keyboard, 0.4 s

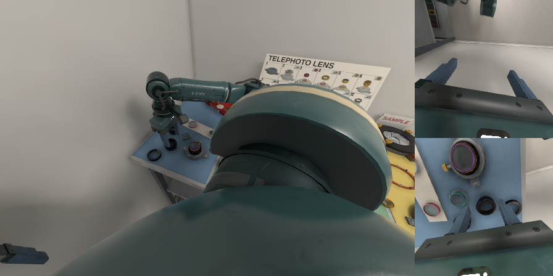R -135 391 365, 0 100 -1, -43 0 -90, 60. L -350 345 -39, -1 100 -1, -53 -1 -85, 110. Base. Head -58 47. Camera 1304, 0 73 68, 100 0 0

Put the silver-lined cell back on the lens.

R> a13 f10 w4 q3
